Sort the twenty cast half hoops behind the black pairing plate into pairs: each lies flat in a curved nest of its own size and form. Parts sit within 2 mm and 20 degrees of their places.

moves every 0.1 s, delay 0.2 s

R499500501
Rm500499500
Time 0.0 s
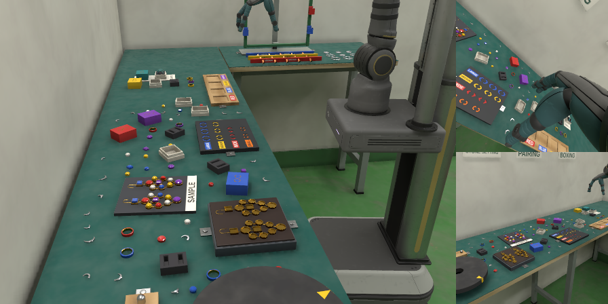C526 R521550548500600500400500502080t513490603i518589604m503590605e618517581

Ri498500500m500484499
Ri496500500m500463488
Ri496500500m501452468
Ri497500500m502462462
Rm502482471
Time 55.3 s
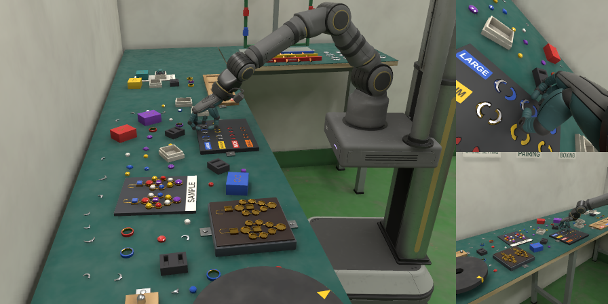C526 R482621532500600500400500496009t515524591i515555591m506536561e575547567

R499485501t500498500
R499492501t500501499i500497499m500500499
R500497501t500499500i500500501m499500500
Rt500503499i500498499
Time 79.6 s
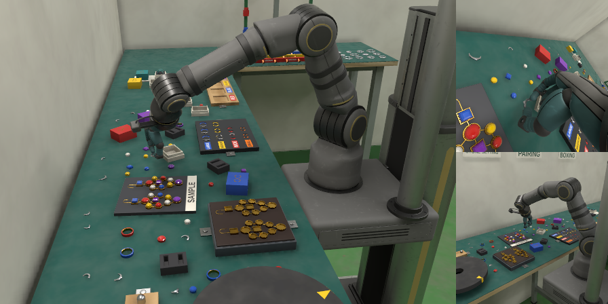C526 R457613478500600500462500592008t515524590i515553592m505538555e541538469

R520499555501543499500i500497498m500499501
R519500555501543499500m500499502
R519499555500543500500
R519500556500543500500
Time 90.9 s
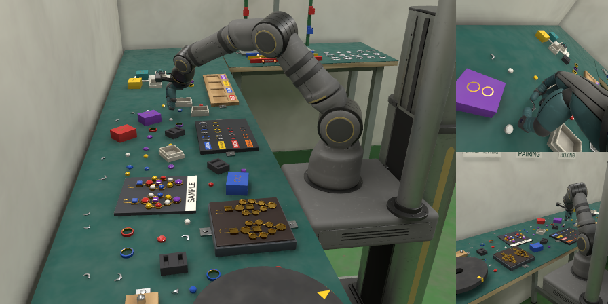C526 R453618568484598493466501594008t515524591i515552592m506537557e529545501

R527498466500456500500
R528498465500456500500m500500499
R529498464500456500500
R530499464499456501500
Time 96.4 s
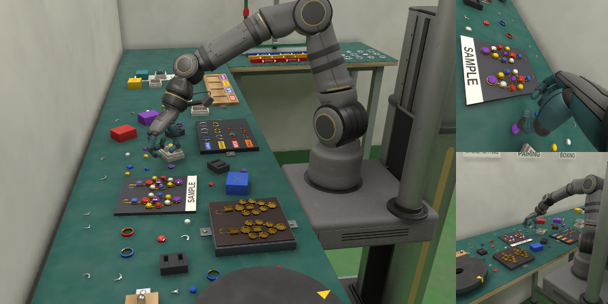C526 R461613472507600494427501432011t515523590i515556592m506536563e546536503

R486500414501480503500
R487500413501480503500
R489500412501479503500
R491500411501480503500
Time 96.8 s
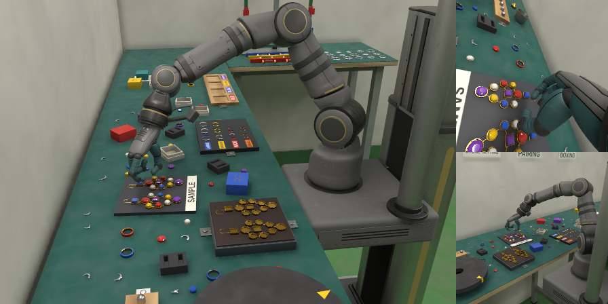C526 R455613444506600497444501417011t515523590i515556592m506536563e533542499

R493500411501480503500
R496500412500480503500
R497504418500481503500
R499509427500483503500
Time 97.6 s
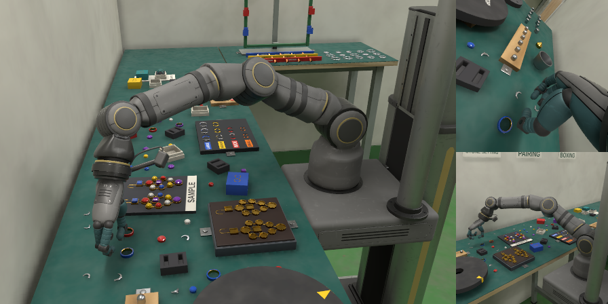C526 R452616391502600501484501401011t515523590i515556592m506536563e512567467

R500509497
R500504500
hold
hold
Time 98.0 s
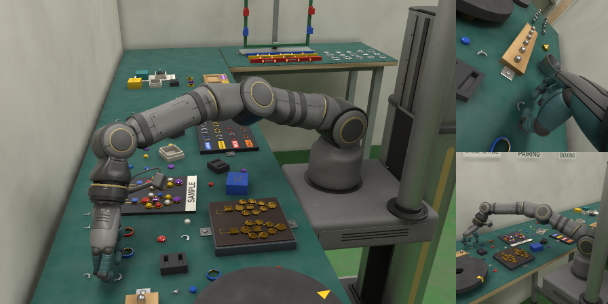C526 R452622385500600500489500401011t515523590i515556592m506536563e512573461

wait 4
R500499502
hold
hold
R500499501
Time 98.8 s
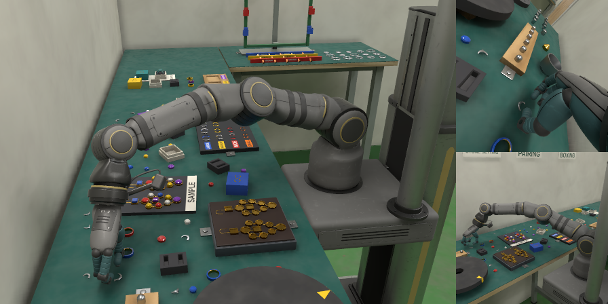C526 R452622385500600500489500401011t515523590i515556592m506536563e512573461

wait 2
R501500500
R502502500
R503504500
R503506501
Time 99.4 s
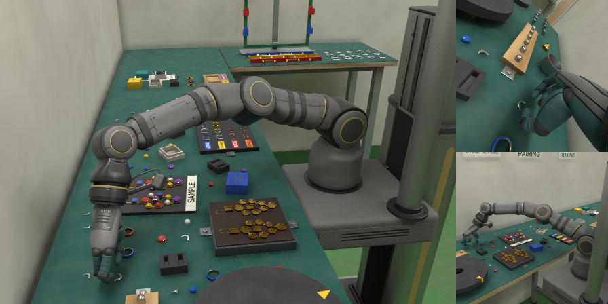C526 R452622385500600500489500401011t515523590i515556592m506536563e512573462

R502507500
R501507500
R501506500
R500506501
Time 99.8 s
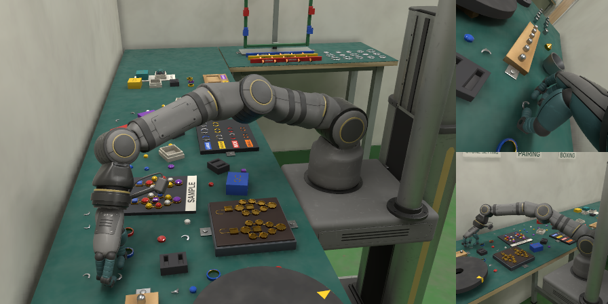C526 R453624385500600500489500401011t515523590i515556592m506536563e511573462

R500505501
R500504501
hold
R500499501
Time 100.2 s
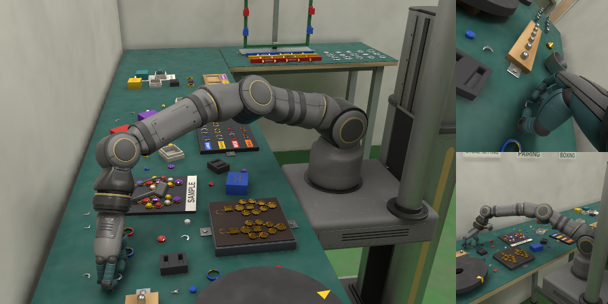C526 R453626384500600500489500401011t515523590i515556591m506536563e511573463

hold
Ri499500501
hold
hold
Ri499501500
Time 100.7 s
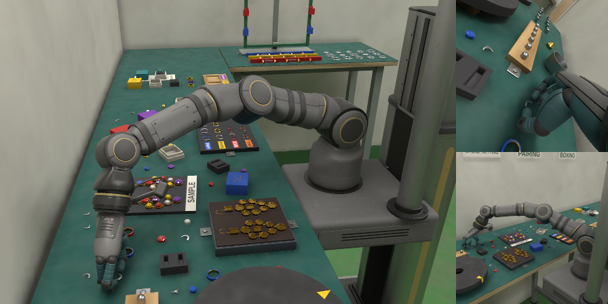C526 R453625384500600500489500401011t515523590i514556592m506536563e511573463

Rt500505500i501495500
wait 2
Ri501495500
Rt500497500i500499500
Rt500500499i500497499m500500498
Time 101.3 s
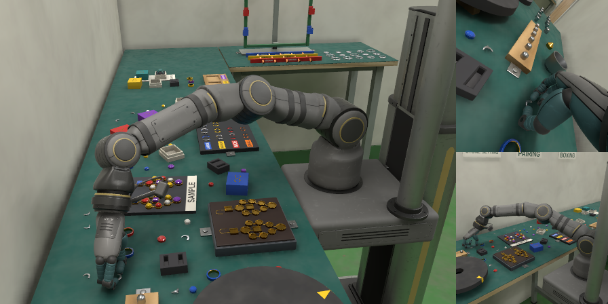C526 R453625384500600500489500401005t515526591i515552592m506536563e511573463

Rt500502498i500497498m500500497
Rt500504498i500496498
Rm500500497
Rm500500497
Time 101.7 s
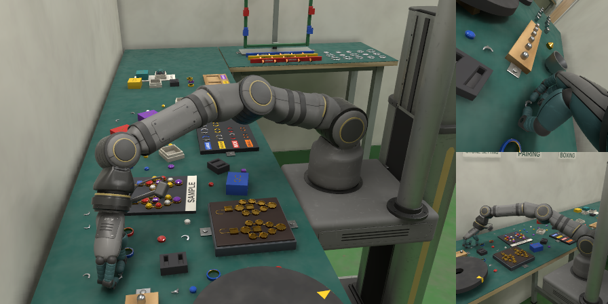C526 R453625384500600500489500401005t515525590i515550591m506536561e511573463

hold
Rm500500497
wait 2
R500496501m500501498
R500491501
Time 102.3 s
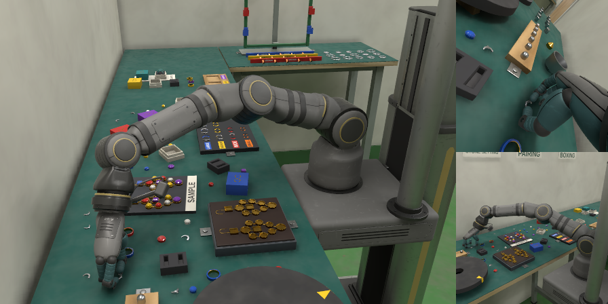C526 R453625384500600500489500401005t515525590i515550591m506537556e511573463

R500484500
R499478502
R498474510500502500500
R495473522500504500500
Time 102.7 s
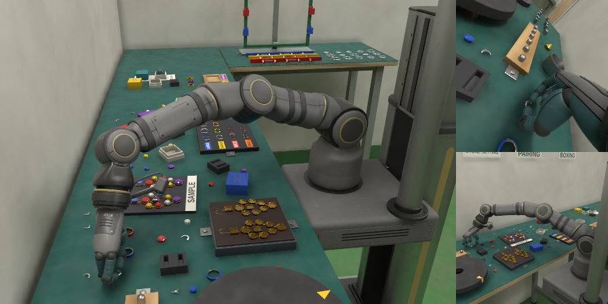C526 R453623384500600500489500401006t515525590i515550591m506538554e512572462

R492477540500508500500
R489483558500511500500
R489489575500515500500
R490495586500517500500
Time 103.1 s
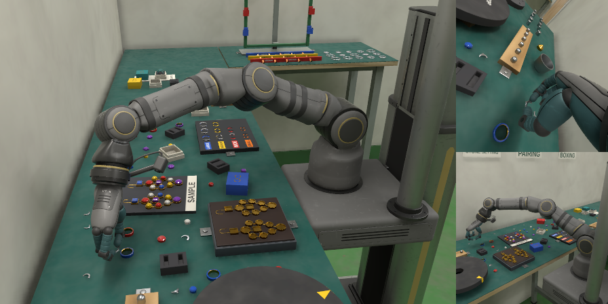C526 R451615392500600500484500401006t515525590i515550591m506538554e512567466

R493498592500518500500
R497500594500519499500
R501500595500519499500
R505500594500519499500
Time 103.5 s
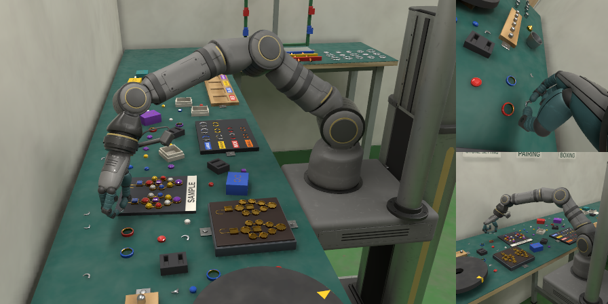C526 R448613419499600500465499406006t515525590i515550591m506538554e518554485

R508500593500518500500
R511500592501518500500
R515500590501519499500
R518500588501519499500
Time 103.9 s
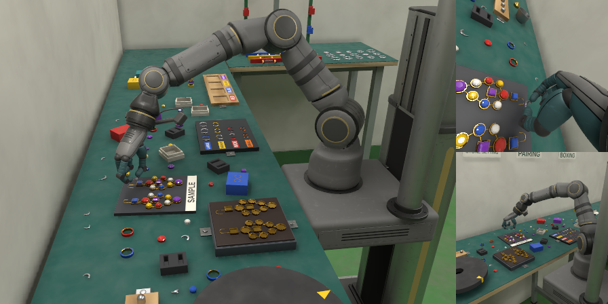C526 R449613449499600499446499416006t515525590i515550591m506538554e529544499

R521500586500519499500
R524500585500519500500
R527500583500519500500
R530500580501519499500
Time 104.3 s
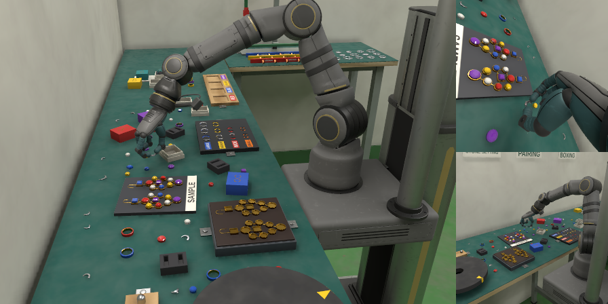C526 R455613478500600499430499429006t515525590i515550591m506538554e542538505

R532500577501518499500
R534500575500518499500
R536500572500518500500
R538501570500519500500
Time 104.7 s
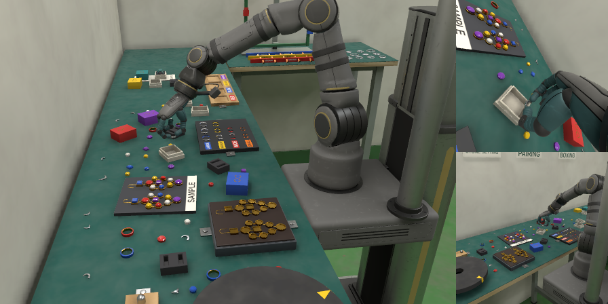C526 R464613504500600500416500445006t515525590i515550591m506538554e553534504

R539504567500519499500
R540508564500519499500
R539515557500517499500e511500507
R536519549501516500500e510502511
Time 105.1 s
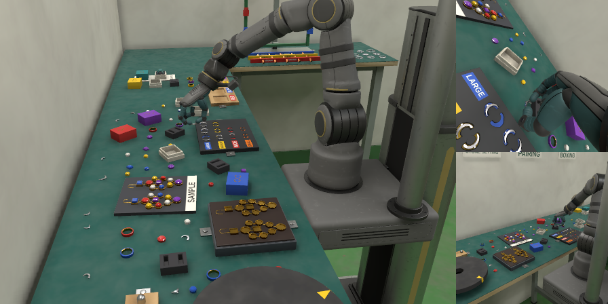C526 R476613527499600499407499464006t515525590i515550591m506538554e559533502

R529519538501512500500
R521516527501509500500
R511510515500505499500
hold
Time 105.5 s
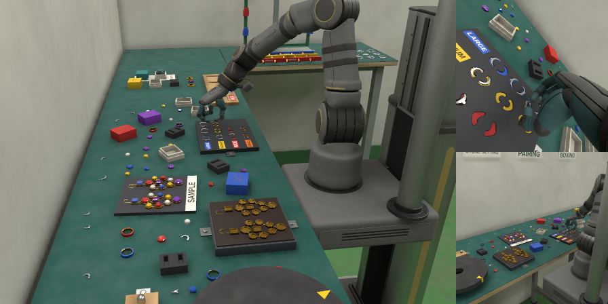C526 R488619543499600500402499481006t515525590i515550591m506538554e562533505

hold
R500500500
hold
hold
hold
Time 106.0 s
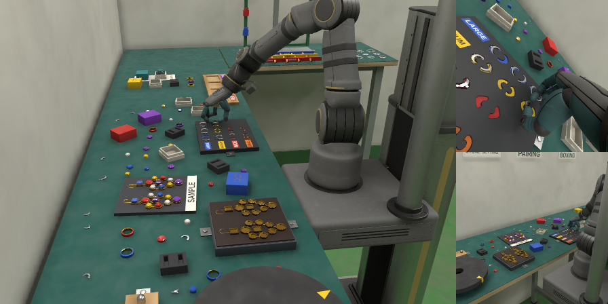C526 R490621546500600499401500484006t515525590i515550591m506538554e563533507

hold
R499500499
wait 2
R499502499
R499503499501501500500
R499504499
R499504500
R499503500500501500500
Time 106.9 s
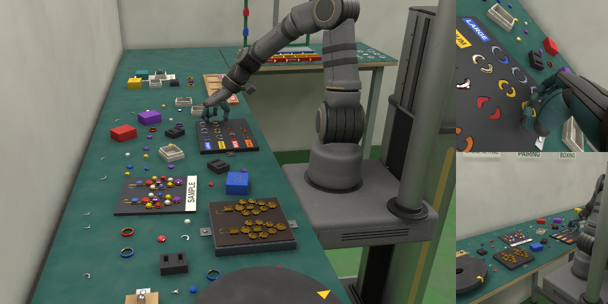C526 R490622545500600500401500484006t515525590i515550591m506538554e563533507

hold
hold
hold
R499500501
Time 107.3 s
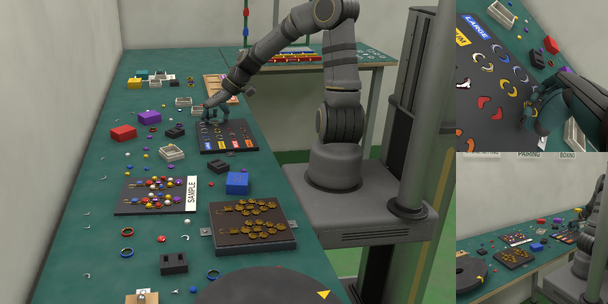C526 R489623545500600500401500485006t515525590i515550591m506538554e563533507

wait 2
Rt500503499i501497499
Rt500501500i500499500
Rt500499500i500501500
R500500500t500498500i500502500
Rt500497500i500503500
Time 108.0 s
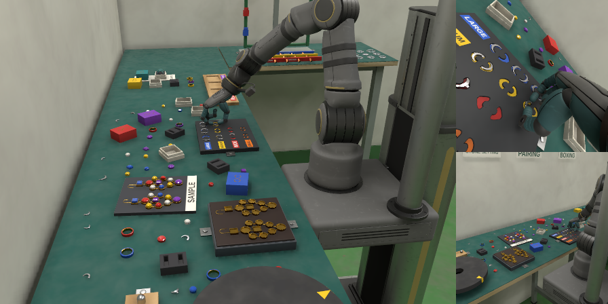C526 R489622545500600500401500485006t515525591i515550591m506538554e563533507

Rt500497500i500503500
Ri499503500
hold
hold
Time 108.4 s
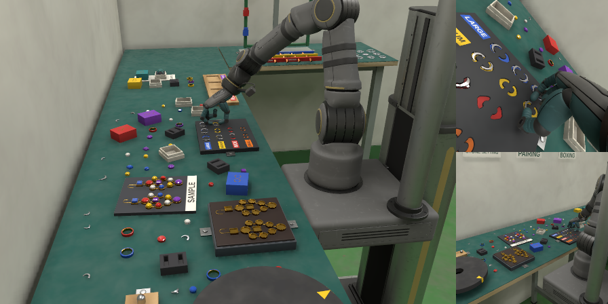C526 R490623545500600500401500485010t515523590i515552591m506538554e563533507

Rt500501500
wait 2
R494495494500498500500t500502500i500501501m500498507
R488490485500496500500t500501500
R477485472500492500500
R468484461500489500500m500501503
